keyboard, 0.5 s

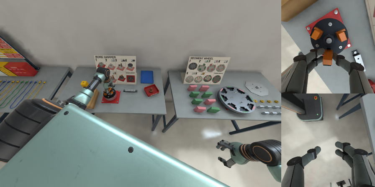R 439 608 13, 0 100 0, 43 0 90, 37, tips 0 -28 145, 12 26 147, -12 26 147. L -273 710 494, -2 100 -4, 52 4 85, 17, tips 0 17 145, 12 -16 146, -12 -16 147. Base. Camera 830, 0 83 56, 100 0 0

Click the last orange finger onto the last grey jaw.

R> x1 L> f4 s2 j1 x15
